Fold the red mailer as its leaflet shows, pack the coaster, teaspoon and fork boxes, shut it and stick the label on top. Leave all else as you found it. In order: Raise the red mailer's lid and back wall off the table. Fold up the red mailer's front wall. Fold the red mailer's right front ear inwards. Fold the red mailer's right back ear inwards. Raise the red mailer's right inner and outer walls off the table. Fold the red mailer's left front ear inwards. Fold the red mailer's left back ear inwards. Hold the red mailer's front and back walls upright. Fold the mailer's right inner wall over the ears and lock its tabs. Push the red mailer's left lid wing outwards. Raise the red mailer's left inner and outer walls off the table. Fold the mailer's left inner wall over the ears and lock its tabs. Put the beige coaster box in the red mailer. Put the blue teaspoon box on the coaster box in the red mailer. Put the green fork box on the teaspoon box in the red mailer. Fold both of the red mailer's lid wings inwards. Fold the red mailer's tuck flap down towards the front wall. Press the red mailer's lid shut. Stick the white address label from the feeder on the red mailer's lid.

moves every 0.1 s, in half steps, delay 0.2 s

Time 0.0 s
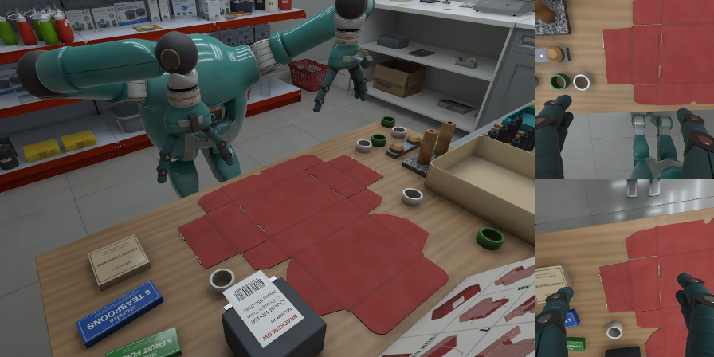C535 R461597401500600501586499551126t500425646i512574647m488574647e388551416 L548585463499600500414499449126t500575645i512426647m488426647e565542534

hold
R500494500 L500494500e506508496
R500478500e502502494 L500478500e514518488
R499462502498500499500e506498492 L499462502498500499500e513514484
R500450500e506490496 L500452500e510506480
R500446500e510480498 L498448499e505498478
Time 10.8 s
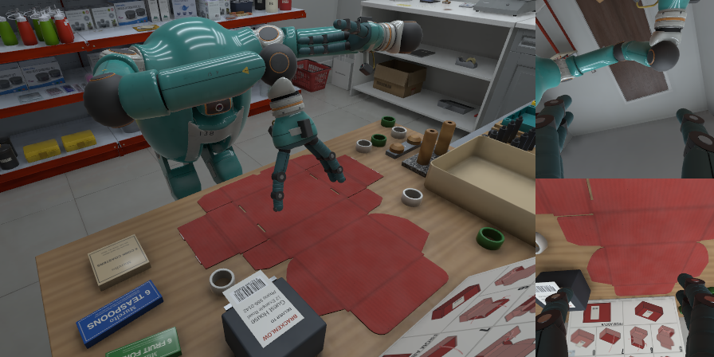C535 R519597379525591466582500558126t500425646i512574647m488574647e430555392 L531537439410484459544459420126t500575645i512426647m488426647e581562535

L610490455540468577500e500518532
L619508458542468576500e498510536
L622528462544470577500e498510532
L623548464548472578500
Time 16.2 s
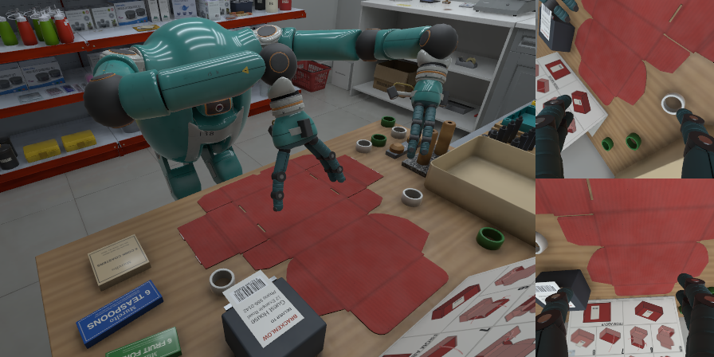C535 R519597379525591466582500558126t500425646i512574647m488574647e431555392 L580592409480583448530556577126t500575645i512426647m488426647e576561510

R520514489i500497499m500497499 L503514477
R519514491t500500498i500498499m500498499 L504514480t500499498i500502499m500502499
R517514490t500502499i500497499m500497499 L502514479t500498499i500503499m500503499
R517514490t500503500i500496500m500496500 L504514480t500497500i500504500m500504500
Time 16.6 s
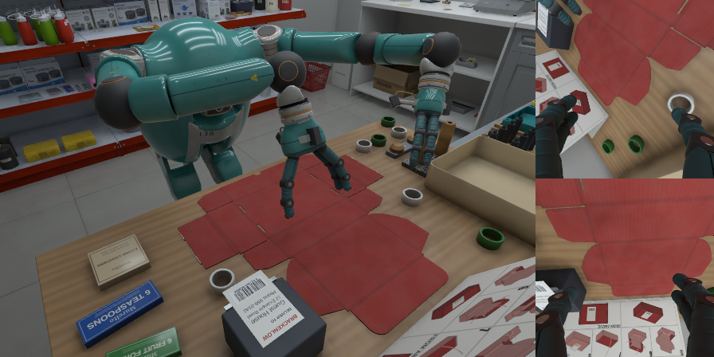C535 R523600377525591466582500558120t500431646i512568647m488568647e434557393 L581595404480583448530556577120t500569646i512432647m488432647e575563505

R519514491t500504500i500496500m500496500 L503514477t500496500i500504500m500504500
R519514491t500503500i500496500m500496500 L503514477i500504500m500504500
R519514491t500503500i500496500m500496500 L502514479t500497500i500504500m500504500
R519514491t500503500i500496500m500496500 L504514480t500497500i500504500m500504500
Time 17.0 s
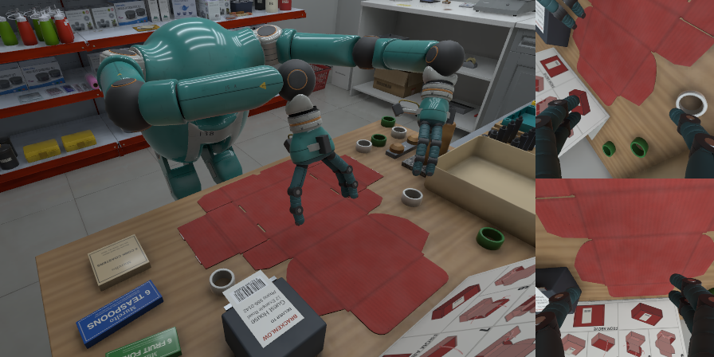C535 R527603375525591466581500558112t500435646i512564647m488564647e438558395 L582598399480583448530556577112t500565646i512436647m488436647e572564500

R519514491t500503500i500496500m500496500 L502514479t500497500i500504500m500504500
R518514488t500503500i500496500m500496500 L503514477t500497500i500504500m500504500
R519514491t500507500i500496500m500496500 L503514477t500496500i500504500m500504500
R519514491t500503500i500496500m500496500 L503514477i500504500m500504500
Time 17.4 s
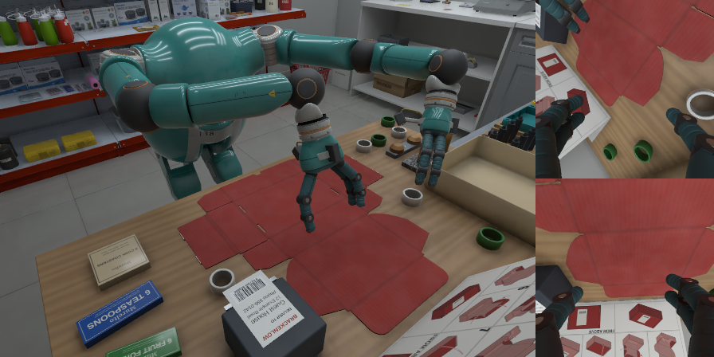C535 R531606373525591466582500558103t500438646i512559647m488559647e442560397 L582601395480583448530556577103t500561646i512441647m488441647e570565495

R519514491t500506500i500496500m500496500 L504514480t500493500i500504500m500504500
R518514488t500502500i500496500m500496500 L504514480t500497500i500504500m500504500
R517514490t500502500i500495500m500495500 L502514479t500498500i500505500m500505500
R515510491t500502500i500495500m500495500 L501512481498502499500t500498500i500505500m500505500
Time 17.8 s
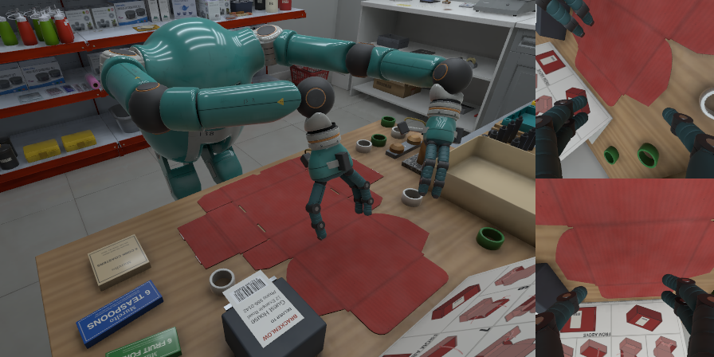C535 R535609371525591466582500558093t500444646i512554647m488554647e446562399 L583604390479583448530556577093t500556646i512446647m488446647e565566489

R513508495t500503500 L501508487t500497500
Rt500504500 L502504494500500500500t500496500
Rt500504500 L501502498t500496500
Ri500496500m500496500 Li500504500m500504500
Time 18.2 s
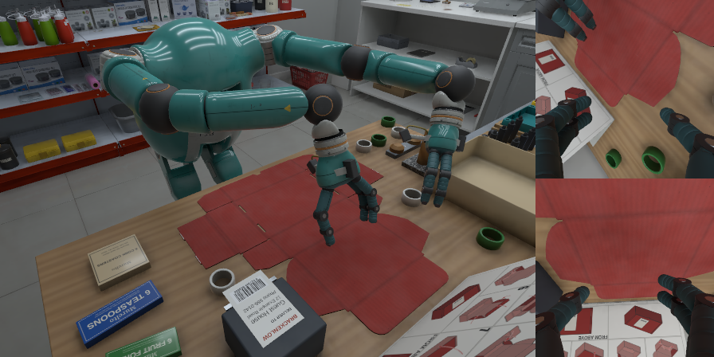C535 R538611369525591466582500558085t500447646i512549647m488549647e450563401 L583607387479583448531556577085t500553646i512451647m488451647e561566483

Ri500500499m500500499 Li500500499m500500499
R500502500t500504500i500496500m500496500 Lt500496500i500504500m500504500
R500510500t500501500i500498500m500498500 L502508501t500499500i500502500m500502500
R500518500t500507499i500493500m500493500 L503516499t500493499i500507500m500507500
R500522500t500502500i500498500m500498500 L503520499t500499500i500502500m500502500
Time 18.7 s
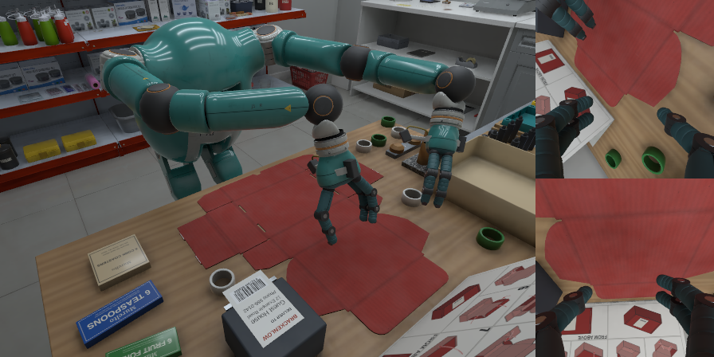C535 R538611369525591466582500558079t500451646i512547646m488547646e450563401 L583607387479583448531556577080t500549646i512453646m488453646e561566483

R500524500t500503500i500497500m500497500 L503518499t500497500i500503500m500503500
R499524502t500509499i500492499m500492499 L503520499t500490499i500508499m500508499
R497526501t500504495i500496493m500496493 L501520498t500497496i500504493m500504493
R498528499t500503493 L503526499t500497493
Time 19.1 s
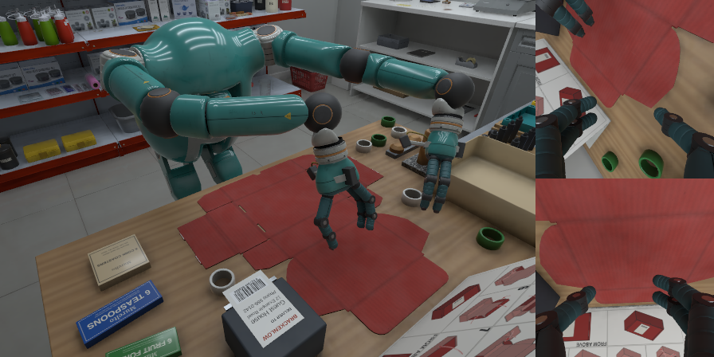C535 R538616369525591466582500558071t500455646i512543646m488543646e450566401 L584611387479583448531556577072t500546646i512457646m488457646e560568482

R498532499t500501493i500500494m500500494 L503532499t500500493i500500494m500500494
R500536500t500503500i500499500m500499500 L502538501t500497499i500501500m500501500
R500536500t500509500i500494500m500494500 L500538500t500492500i500505500m500505500
R500530500t500500499i500501500m500501500 L500534500t500499500i500499500m500499500
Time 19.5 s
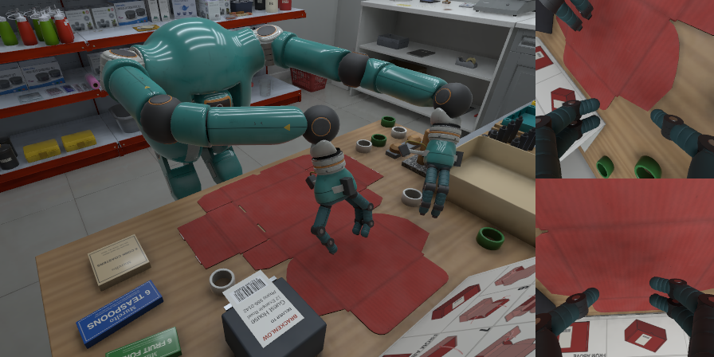C535 R538622369525591466582500558060t500460639i512538640m488538640e449569401 L584616386479583448531556577060t500540639i512462640m488462640e559571482

R500526500t500501500i500498498m500498498 L500528500t500498500i500502498m500502498
R500514500t500504499i500496497m500496497 L501514498t500495499i500505497m500505497
Rt500497499i500502500m500502500 L500504500t500503499i500498500m500498500
Rt500496498i500504500m500504500 Lt500504498i500496500m500496500
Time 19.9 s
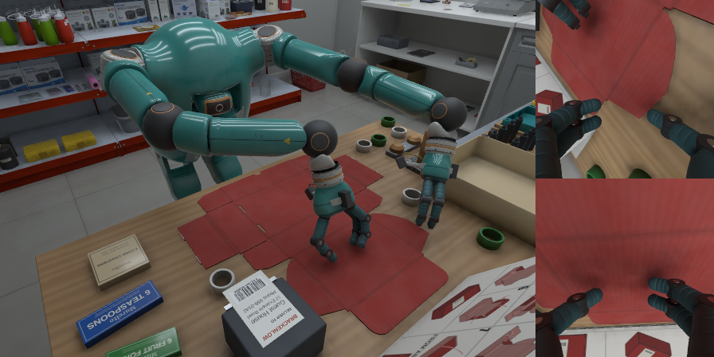C535 R538629369525591466582500558054t500464639i512536639m488536639e449573401 L585624387479583448531556577055t500536639i512464639m488464639e559575481

hold
R500502500
R500506500
R500512500
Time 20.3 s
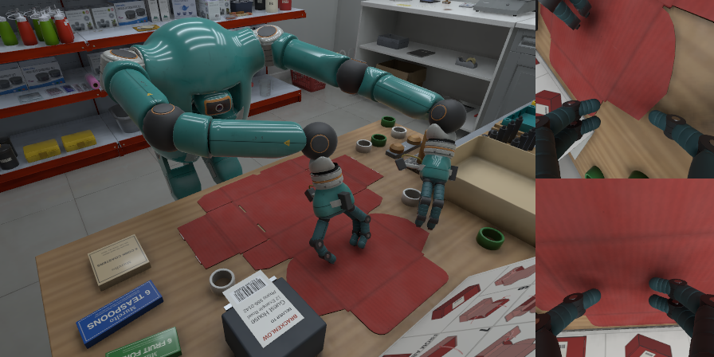C535 R538630369525591466582500558057t500462637i512537639m488537639e449573401 L585624387479583448531556577058t500538637i512463639m488463639e559575481

R500514500
R500518500499500502500
R500522500 L501502498
R498524499
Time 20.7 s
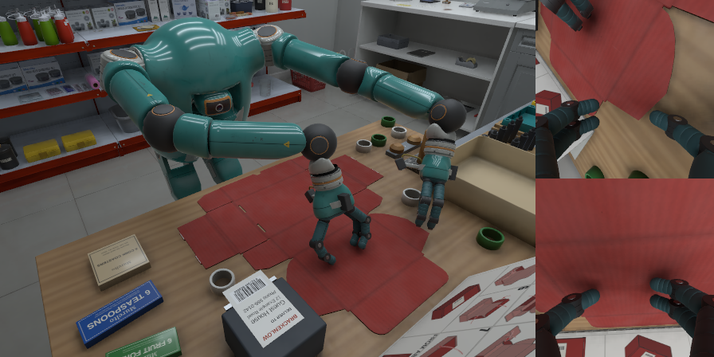C535 R538630369525590466582499558059t500462637i512537637m488538638e449574401 L585624387479583448531556577059t500538637i512462638m488462638e559575481

R496524498i500503503
hold
Ri500504504
Ri500505505
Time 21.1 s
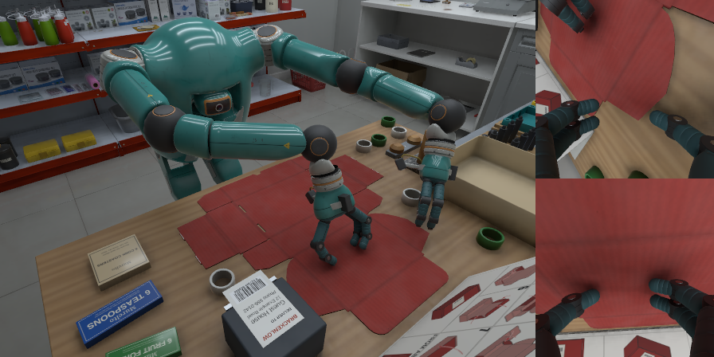C535 R538631369526590466582498558058t500462637i512535635m488538638e450574401 L584624387479583448531556577059t500538637i512462638m488462638e559575481

hold
R496526498i500506505 L501506498
R496530498i500506505 L501510498
Ri500507506 L501514498
L503514499
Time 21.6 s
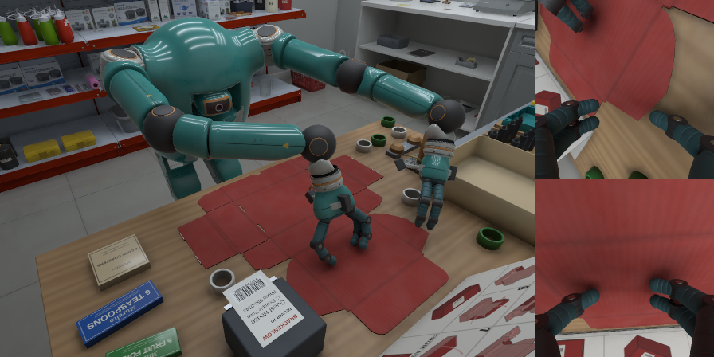C535 R538631370527590466582498558058t500462637i512535636m488538638e449574401 L584625387479583448531556577059t500538637i512462638m488462638e558575481

Ri500508506 L501502498t500501500
R496532498i500509506 L502502496
hold
Ri500510506
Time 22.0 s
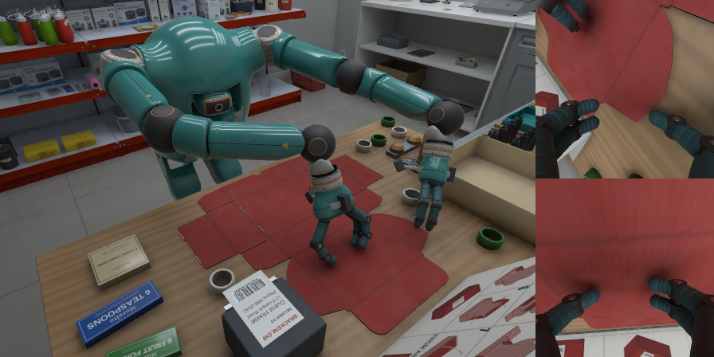C535 R538631370527590467581497558058t500461637i512535637m488538638e449574401 L584625387479583448531556577059t500538637i512462638m488462638e559576481

Ri500511505
Ri500512505 Lt500502501
hold
R496534498i500512505 L500502496
Ri500513505 L496504494
L493504491t500502500
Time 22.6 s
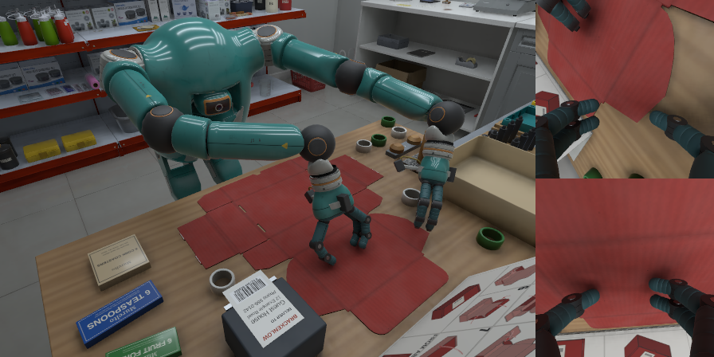C535 R538630370527590467581497558058t500461637i512536637m488538638e449574401 L584625387480583448531556577059t500538637i512462638m488462638e558576481

Ri500513505 L493504491
L491504490
Ri500514505 L503504497
Lt500499500
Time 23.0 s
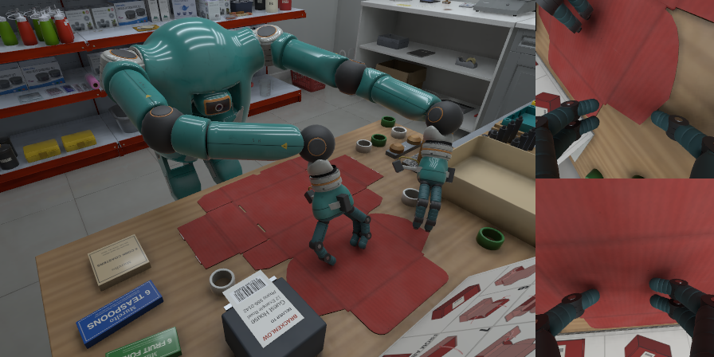C535 R538631369527590467581497558058t500461637i512536637m488538638e449574401 L583625386480583448531556577061t500540637i512462638m488462638e558576481

Ri500515505
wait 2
Lt500499501
L501504498
Ri500515506 L498506495
